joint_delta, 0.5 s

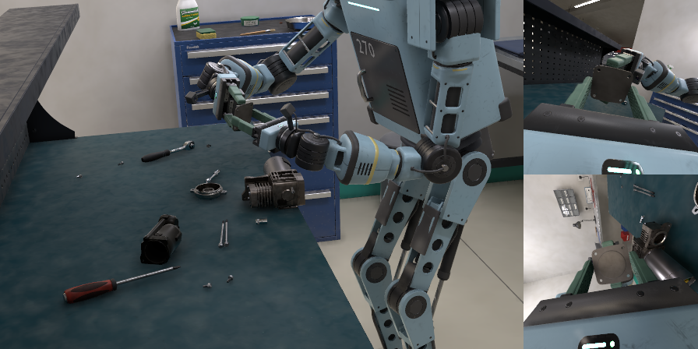R joints 52 31 -42 97 -70 57 19, 466 -26 199, -2 97 -24, 14 -23 -96, 65. L joints 14 -4 -11 106 -88 48 -83, 452 -5 192, 49 -83 26, -86 -51 0, 65. Torso joints 480. Base. Camera 976 1715 697, -29 -89 -34, -94 32 -5

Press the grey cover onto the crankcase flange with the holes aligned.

R500501501499502502499521 L500500500500499499501490 B500500500
